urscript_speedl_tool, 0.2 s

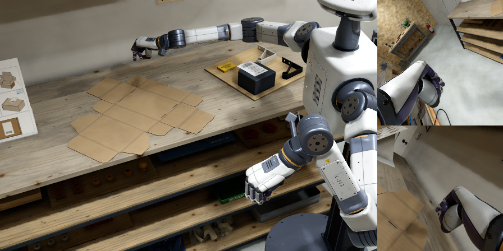R -263 1000 1797, -50 85 17, -81 -53 26, 0, tips 21 44 80, 17 48 124, 7 43 74, -10 40 66, -22 38 60. L 146 832 790, 0 100 0, 99 0 12, 0, tips 21 -44 80, 17 -48 125, 6 -43 74, -10 -40 66, -22 -39 60. Base. Camera 1121, -2 61 79, 100 3 0

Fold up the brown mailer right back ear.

speedl(in_tool([-0.002, 0.003, 0.014, 0.00, 0.00, 0.00]), a=5) # right
rq_move(255) # right
set_thumb([0.000, 0.000, 0.000]) # right
set_index([0.000, 0.000, 0.000]) # right
set_middle([0.000, 0.000, 0.000]) # right
set_ring([0.000, 0.000, 0.000]) # right
set_little([0.000, 0.000, 0.000]) # right
speedl(in_tool([-0.015, -0.077, 0.036, 0.05, 0.28, -0.17]), a=5) # left
rq_move(255) # left
set_thumb([0.000, 0.000, 0.000]) # left
set_index([0.000, 0.000, 0.000]) # left
set_middle([0.000, 0.000, 0.000]) # left
set_ring([0.000, 0.000, 0.000]) # left
set_little([0.000, 0.000, 0.000]) # left
set_base([0.000, 0.000, 0.00])
